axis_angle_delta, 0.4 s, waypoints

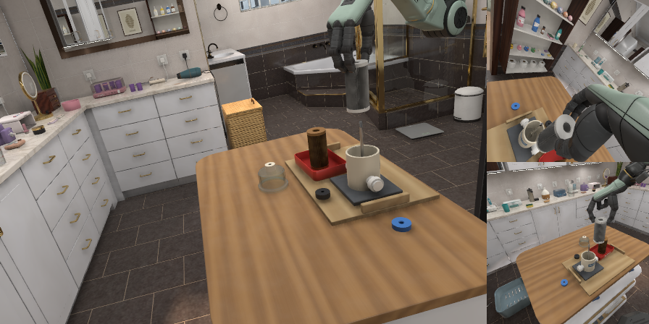R 423 326 1116, 0 0 -100, 68 74 0, 48, tips 19 22 148, 31 89 150, 8 90 150, -13 52 67. Camera 532 1219 1271, 22 -90 -39, -97 -16 -18

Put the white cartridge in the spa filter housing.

position: 0.2 4.8 -0.1; rotation: 0.73 0.50 0.46 0.2; gripper: 3.3; thumb: 0.0 1.2 -0.2; index: -0.1 -0.5 0.0; middle: 0.0 -0.6 -0.1; ring: 0.0 0.0 0.0
